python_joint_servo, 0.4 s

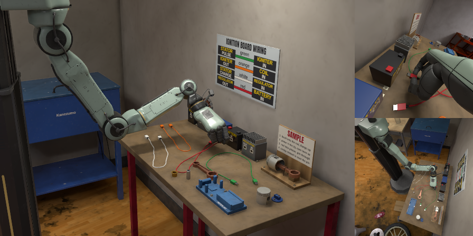R joints -15 23 91 -39 -94 82, 702 30 32, 28 4 -96, 30 -95 5, 0, tips 22 42 128, 25 69 131, 8 54 76, -13 51 67. Torso joints 564. Base. Camera 217 -1505 734, 18 92 -35, 98 -19 0
arm.servo_j([-0.256, 0.401, 1.595, -0.677, -1.646, 1.435])
arm.gripper.move(0.000)
arm.move_thumb(0.022, 0.042, 0.128)
arm.move_index(0.025, 0.069, 0.131)
arm.move_middle(0.008, 0.054, 0.076)
arm.move_ring(-0.013, 0.051, 0.067)
torso.move(0.564)
base.move(0.000, 0.000, 0.000)

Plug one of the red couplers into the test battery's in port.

arm.servo_j([-0.267, 0.470, 1.488, -0.699, -1.708, 1.490])
arm.move_thumb(0.025, 0.062, 0.116)
arm.move_index(0.029, 0.049, 0.118)
arm.move_middle(0.008, 0.054, 0.075)
